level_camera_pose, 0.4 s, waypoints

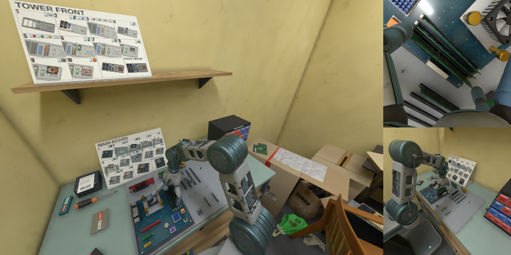R -109 657 453, -12 99 -7, -51 0 86, 130, tips 0 -74 158, 126 0 136, 0 75 158, -126 0 136. Base. Camera 739, 0 48 88, 100 0 0
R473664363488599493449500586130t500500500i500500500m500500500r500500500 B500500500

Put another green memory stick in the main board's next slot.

R473666363489599493449500586115t500502500m500496501r501500500 B500500499
